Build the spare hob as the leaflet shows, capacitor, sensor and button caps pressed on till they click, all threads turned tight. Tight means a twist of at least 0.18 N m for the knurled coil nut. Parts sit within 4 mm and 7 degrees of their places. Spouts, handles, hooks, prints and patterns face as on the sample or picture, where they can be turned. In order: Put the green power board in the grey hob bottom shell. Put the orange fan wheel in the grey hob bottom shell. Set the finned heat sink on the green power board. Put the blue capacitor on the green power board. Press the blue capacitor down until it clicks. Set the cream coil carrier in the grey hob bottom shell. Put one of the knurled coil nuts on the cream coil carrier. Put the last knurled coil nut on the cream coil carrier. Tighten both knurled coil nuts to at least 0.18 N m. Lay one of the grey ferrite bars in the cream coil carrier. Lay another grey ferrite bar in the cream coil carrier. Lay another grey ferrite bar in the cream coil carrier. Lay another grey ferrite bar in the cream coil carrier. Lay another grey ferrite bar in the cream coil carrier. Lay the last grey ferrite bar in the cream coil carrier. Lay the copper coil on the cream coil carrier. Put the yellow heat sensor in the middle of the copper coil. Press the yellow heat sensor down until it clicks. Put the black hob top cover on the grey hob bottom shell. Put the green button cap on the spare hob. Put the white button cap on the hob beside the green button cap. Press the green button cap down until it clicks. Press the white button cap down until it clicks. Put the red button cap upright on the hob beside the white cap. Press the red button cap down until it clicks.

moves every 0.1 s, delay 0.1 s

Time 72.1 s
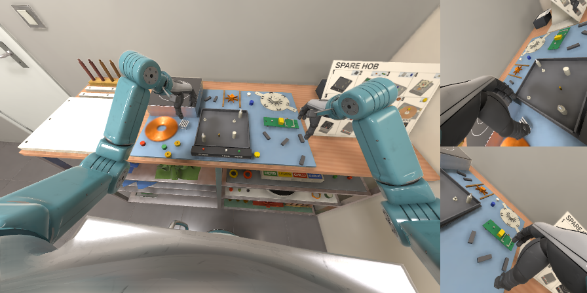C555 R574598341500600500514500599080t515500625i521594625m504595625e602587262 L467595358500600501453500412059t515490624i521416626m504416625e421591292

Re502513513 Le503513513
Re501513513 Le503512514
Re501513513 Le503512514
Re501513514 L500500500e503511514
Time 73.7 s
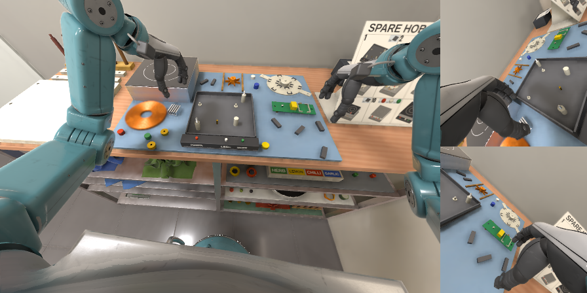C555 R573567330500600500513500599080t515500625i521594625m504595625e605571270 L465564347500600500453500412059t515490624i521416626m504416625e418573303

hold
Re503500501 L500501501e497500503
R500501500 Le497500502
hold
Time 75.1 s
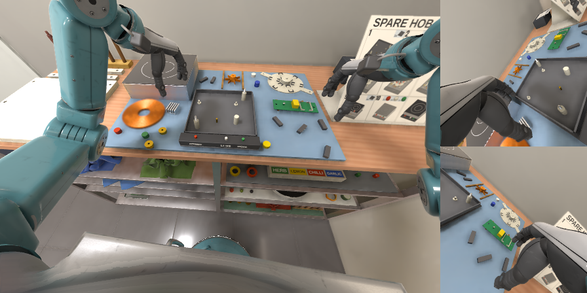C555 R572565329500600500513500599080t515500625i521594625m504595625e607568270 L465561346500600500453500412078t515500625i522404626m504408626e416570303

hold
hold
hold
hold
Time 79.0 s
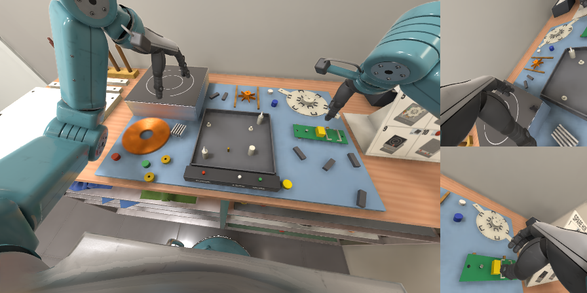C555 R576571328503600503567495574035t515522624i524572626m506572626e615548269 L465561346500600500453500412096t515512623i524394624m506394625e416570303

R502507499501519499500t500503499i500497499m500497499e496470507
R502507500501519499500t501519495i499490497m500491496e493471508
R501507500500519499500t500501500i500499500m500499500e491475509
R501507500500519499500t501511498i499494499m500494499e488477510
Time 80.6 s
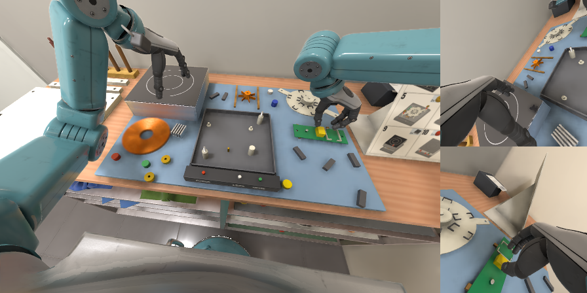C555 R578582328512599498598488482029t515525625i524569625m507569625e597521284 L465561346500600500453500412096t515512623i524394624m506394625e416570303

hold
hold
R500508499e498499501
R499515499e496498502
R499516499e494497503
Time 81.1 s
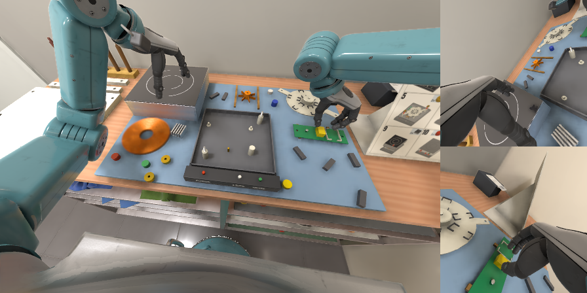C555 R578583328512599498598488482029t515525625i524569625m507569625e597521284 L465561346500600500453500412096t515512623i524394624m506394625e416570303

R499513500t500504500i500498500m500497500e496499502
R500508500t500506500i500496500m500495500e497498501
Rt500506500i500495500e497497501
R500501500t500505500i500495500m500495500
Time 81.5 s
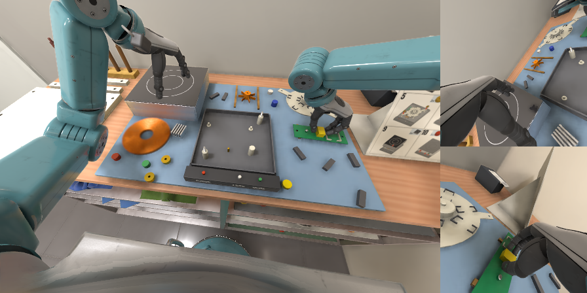C555 R578589327512599498598488482024t515528625i524567625m506566625e595521285 L465561346500600500453500412096t515512623i524394624m506394625e416570303

Rt500505500i500495500m500495500
Rt500500499i500498500m500499500
Rt500507498i499498499m500498499
Rt501514495i499495498m499495497
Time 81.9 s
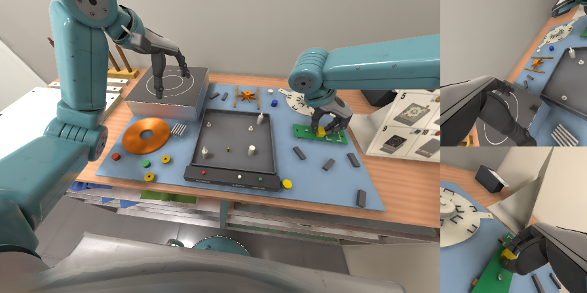C555 R578589327512599498598488482018t515530625i524563626m507563626e594520285 L465561346500600500453500412096t515512623i524394624m506394625e416570303

Rt502520493i498493497m499492496
Rt502518494
Ri499492498m500492497
R500499500
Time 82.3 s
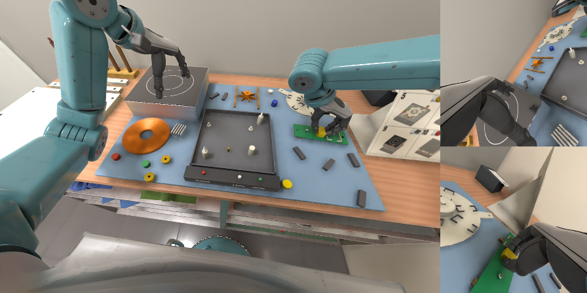C555 R578589327512599498598488482015t515533624i523563625m506562625e594520285 L465561346500600500453500412096t515512623i524394624m506394625e416570303

R500496500e499495499
R500493500e498490498
R498493500500497500500e497488498
R497493500500494500500e497490499
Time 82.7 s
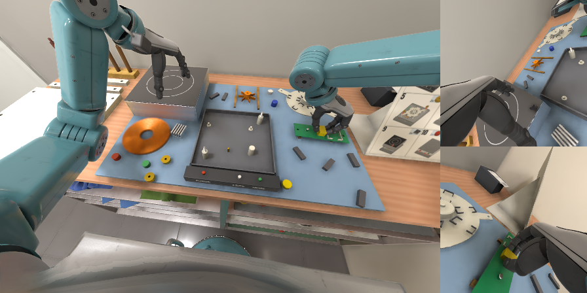C555 R578588327512599498598488483015t515533624i524563625m507563625e594518285 L465561346500600500453500412096t515512623i524394624m506394625e416570303

R494491501500489500500e499488496
R492488500500485500500
R490487500500482500500
R489488501500481500500
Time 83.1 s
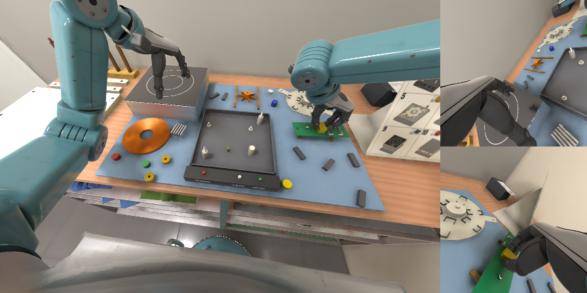C555 R575584328512599500599488500015t515533624i524563625m507563625e594513283 L465561346500600500453500412096t515512623i524394624m506394625e416570303

R488488501500481500500
R488489501500481500500
R488489501500481500500
R488491500500481501500
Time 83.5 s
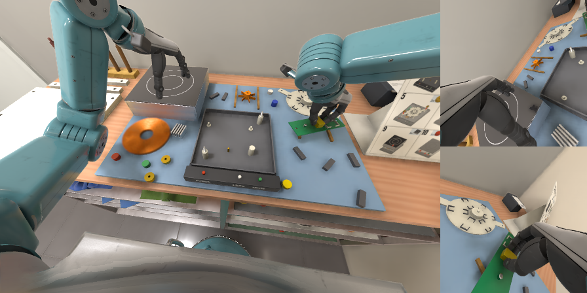C555 R570579328512599503595488528015t515533624i524563625m507563625e595509280 L465561346500600500453500412096t515512623i524394624m506394625e416570303

R487492500500481501500
R487492501500481500500
R486492501500481500500
R486494501500481500500
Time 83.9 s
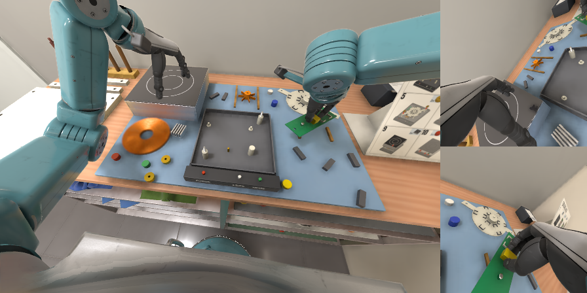C555 R564575329510599507583488554015t515533624i524563625m507563625e598507277 L465561346500600500453500412096t515512623i524394624m506394625e416570303

R486495501500481500500
R485495501500481500500
R484496501500481501500
R484497501500481501500
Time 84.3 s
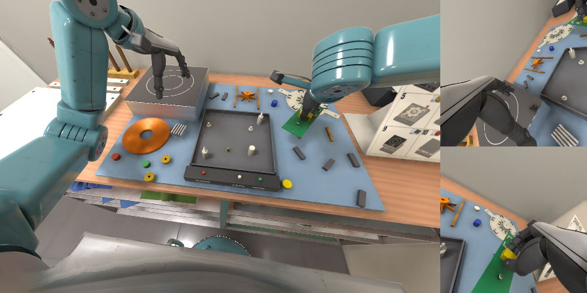C555 R558573329508599509565488575015t515533624i524563625m507563625e600506275 L465561346500600500453500412096t515512623i524394624m506394625e416570303

R485498501500481500500
R484498501500481500500
R483499501500481500500e505500496
R483500501500481500500e503500497
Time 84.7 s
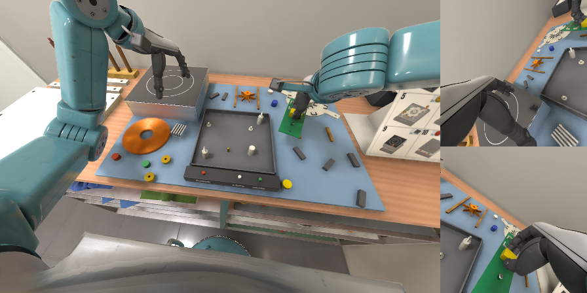C555 R551572330505599511541488590015t515533624i524563625m507563625e603507273 L465561346500600500453500412096t515512623i524394624m506394625e416570303

R483500502500481500500e504501497
R483500502500481501500e505503497
R483499501500481501500
R483499501500481501500
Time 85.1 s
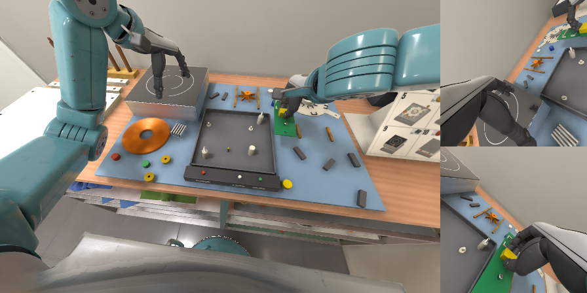C555 R544572330502599512515488598015t515533624i524563625m507563625e604507272 L465561346500600500453500412096t515512623i524394624m506394625e416570303

R483500501500481500500
R484500502500481500500
R483500502500481500500
R483500501500481501500e499502501
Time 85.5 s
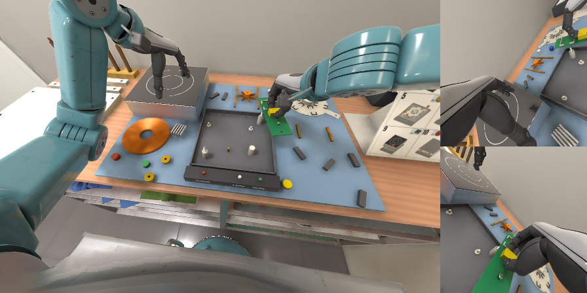C555 R536572331499599512486488598015t515533624i524563625m507563625e606509272 L465561346500600500453500412096t515512623i524394624m506394625e416570303

R483500501500481501500
R484500502500481500500
R484500502500481500500
R483501501500481501500
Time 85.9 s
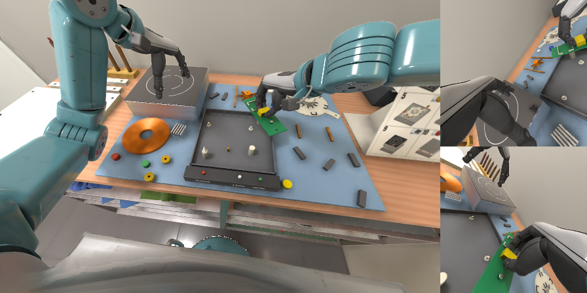C555 R529572331496599511460489591015t515533624i524563625m507563625e605510272 L465561346500600500453500412096t515512623i524394624m506394625e416570303

R483502501500481501500
R484503502500481500500e495502506
R485504502500481500500t501516495i498492497m499491496e492500507
R485505501500481500500e493504508
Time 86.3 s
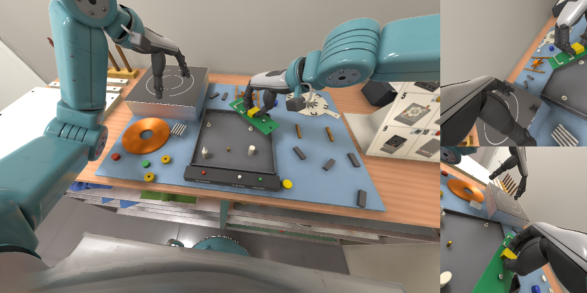C555 R522573332492599509436488576015t515533624i524563625m507563625e604511275 L465561346500600500453500412096t515512623i524394624m506394625e416570303

R486505501501481500500
R486506502501481500500
R486507502500481500500
R486508502500481500500
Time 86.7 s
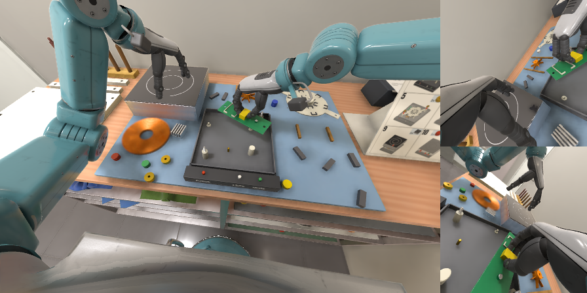C555 R515576333490599507418488555015t515532624i523562625m506562625e601515279 L465561346500600500453500412096t515512623i524394624m506394625e416570303

R487509501500480500500
R487510501500480500500
R488510502501481500500
R488510501501483500500
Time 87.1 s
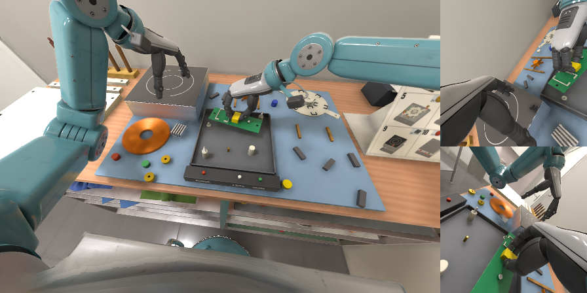C555 R510580333489599503405488530015t515532624i523562625m506562625e597526285 L465561346500600500453500412096t515512623i524394624m506394625e416570303

R491508501500487501500
R495505500500491501500
R498502500500495500500
R499500500
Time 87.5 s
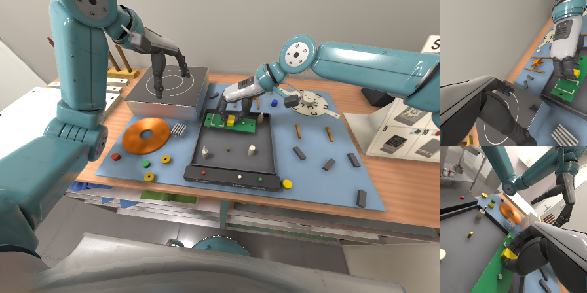C555 R507583333487599501402487513015t515532624i523562625m506562625e593534288 L465561346500600500453500412096t515512623i524394624m506394625e416570303

hold
hold
hold
R500502500500499498500
R500503500499498497500
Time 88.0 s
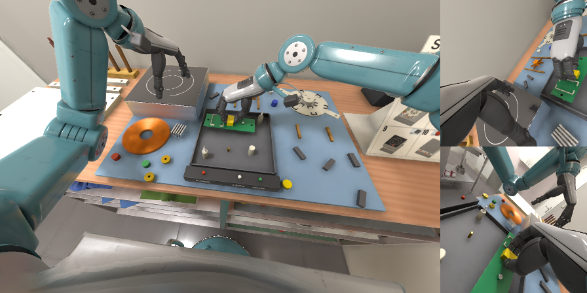C555 R506583333488599501402488512015t515532624i523562625m506562625e592534289 L465561346500600500453500412096t515512623i524394624m506394625e416570303

R499503500
R500503500
R500503500
R500503500
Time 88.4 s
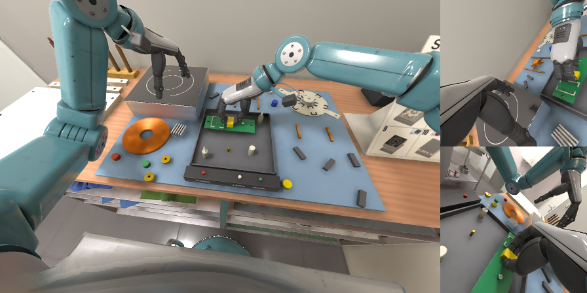C555 R506585333490600500401490511015t515532624i523562625m506562625e591534289 L465561346500600500453500412096t515512623i524394624m506394625e416570303

R500504500e500499500
R500505500e500499500
R500505500
R500505500
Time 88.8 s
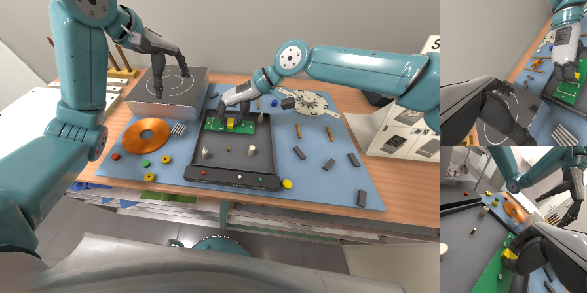C555 R506586333490600500401490511015t515532624i523562625m506562625e591534289 L465561346500600500453500412096t515512623i524394624m506394625e416570303

hold
hold
Rt500513496i500494498m500494498
Rt500504499i500498499m500498499
R500500500t500499500i500501500m500501500
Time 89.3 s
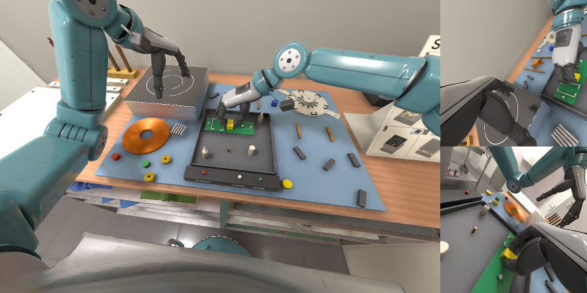C555 R506587333490600500401490511015t515532624i523562625m506562625e591535289 L465561346500600500453500412096t515512623i524394624m506394625e416570303

R500499500t500499500i499501500m500501500
R500497500t500498500i500502500m500502500
R500494500t500498500i500502500m500502500
R500491500t500498500i500502500m500502500
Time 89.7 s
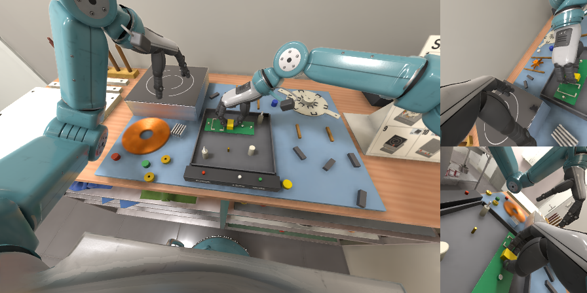C555 R506587333490600500401490511019t515530624i523564625m506564625e591534289 L465561346500600500453500412096t515512623i524394624m506394625e416570303

R500489500t500498500i500501500
R500489500t501498500m500501500
R500490500i500501500m500501500
R500491500m500501500
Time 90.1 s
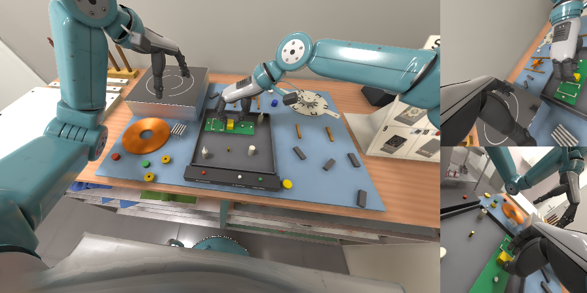C555 R506583333490600500401490511023t515528624i523566625m506566625e591533289 L465561346500600500453500412096t515512623i524394624m506394625e416570303

R500492500t500499500
R500495500
hold
hold
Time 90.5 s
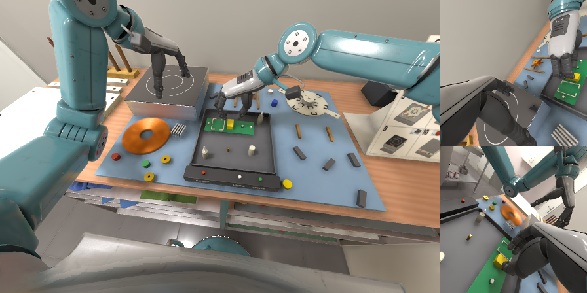C555 R506579333490600500401490511025t515527624i523567625m506567625e591531289 L465561346500600500453500412096t515512623i524394624m506394625e416570303

hold
B498504500
B495513501
B492522502
B491523502
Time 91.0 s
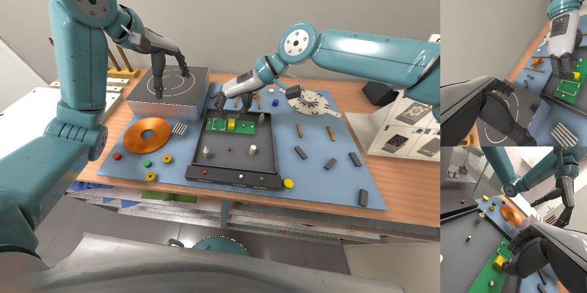C555 R506579333490600500401490511025t515526624i523567625m506567625e590531289 L465561346500600500453500412096t515512623i524394624m506394625e415570303

B495513501
hold
hold
hold
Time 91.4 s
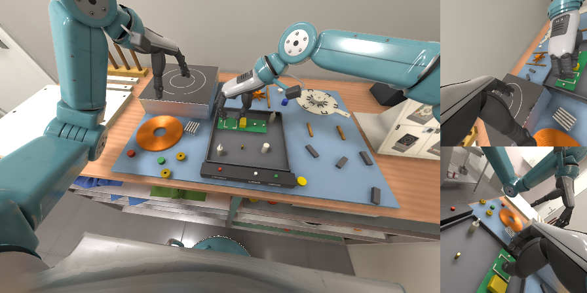C555 R506579333491600500401491511025t515526624i523567625m506567625e591531289 L465561346500600500453500412096t515512623i524394624m506394625e416570304

hold
hold
hold
hold
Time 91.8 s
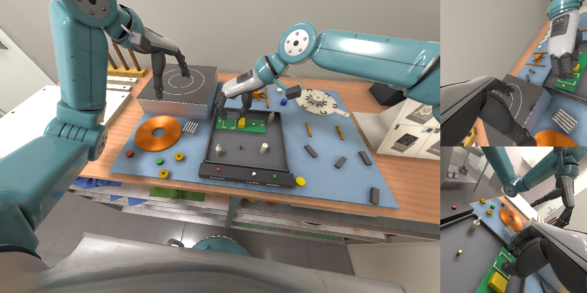C555 R506579333490600500401490511025t515526624i523567625m506567625e591531289 L465561346500600500453500412096t515512623i524394624m506394625e416570303

hold
R503499505500502500500t500494500i501506500m500506500 L501502499500503500500t500496501i500505501m500506500
R507498511500506499500 L502504498500506500500t500490501i500511501m500511500e492500497
R512497519500511499500 L503507496500510500500t500486501i500512500m500513500e485498495
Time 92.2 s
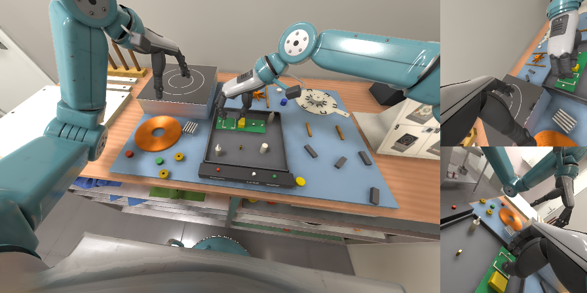C555 R507579334490600500401490512027t515525624i523568625m506568625e591531289 L465561346500600500452500412096t515511623i524396625m506395625e416570303

R516497526500514498500 L503509494500514500500t500487500i500511500m500512500e482498494
R519497531500516498500 L505510493500517500500t500489500i500511500m500512500e483499494
R520497533500518498500 L506510492500518500500t500488500i500513500m500512500e484497494
R520498533500518498500 L507508491500518500500t500488500i500512500m500512500e485495495
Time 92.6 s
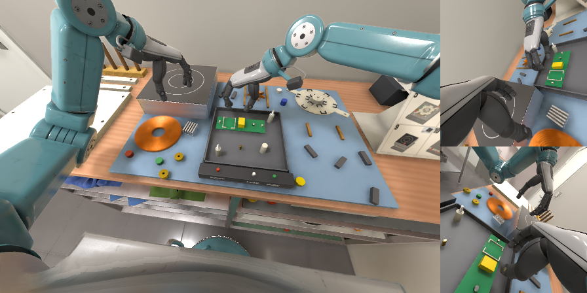C555 R513578344493600501405493530037t515521624i524573625m506573625e591529289 L467564344500600501436500423070t515495624i524411625m506410625e409569301

R520499533500518498500 L507505490500518499500t500492500i500501500m500502500e487494496
R520501533499518498500 L506504491499518499500t502474496i499510499m500511498e490494498
R520502534499518498500 L506505491499519500500t500499500i500503500m500503500e495497499
R520504533499517498500 L506506492500518500500t501489498i499509499m500508499
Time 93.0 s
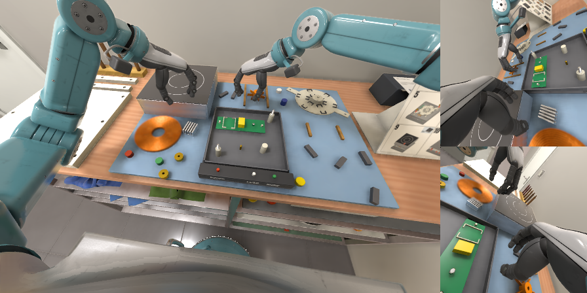C555 R522578358496600502416496555037t515521624i524573625m506573625e588527290 L470567340500600501418500443046t515481624i524420625m506420625e404567300

R520506532500517498500 L505508493500518500500t499510501i501498500m500498501
R519509531500517498500 L504510494500518500500
R517510528499516498500 L504511495499518500500
R513509521499512499500 L504511496499518500500
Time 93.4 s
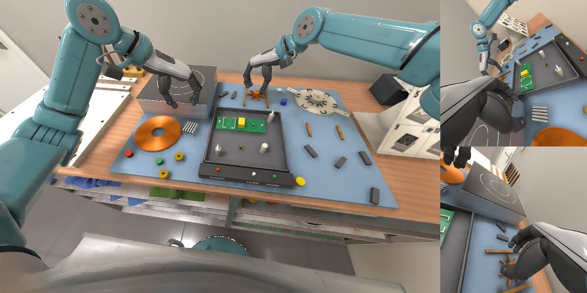C555 R531580372499600501433499574037t515521624i524573625m506573625e582528292 L472570336500600501406500467040t515480624i524425625m506424625e404568299

R508506514500508499500 L503512496500518500500
R504503507 L503513496500518500500
L503513496500518500500
L503513496500518500500
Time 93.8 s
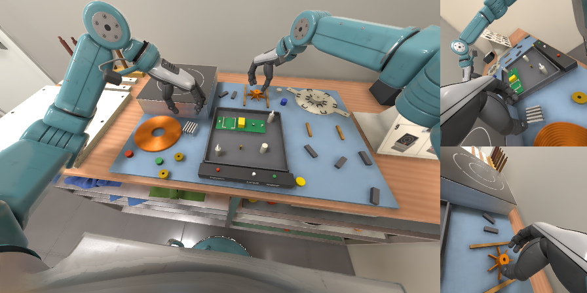C555 R535583378500600500443500582037t515521624i524573625m506573625e578530294 L473576335500600500400500493045t515483624i524423625m506423625e406570299

L502513496500518500500
L501513497500517500500
L502513498500516500500
L502510498500512500500
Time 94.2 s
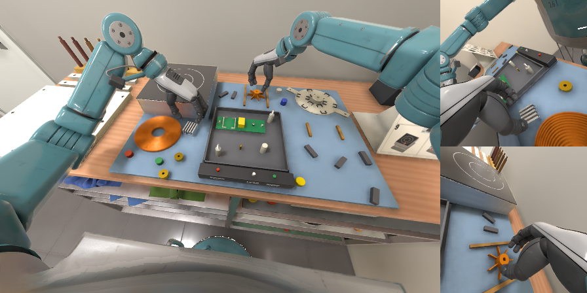C555 R535583379500600500443500582037t515521624i524573625m506573625e578530294 L474581333500600500402500519045t515483624i524423625m506423625e409571300

L501506499500508500500e500497502
Le498496501
L500501500
hold
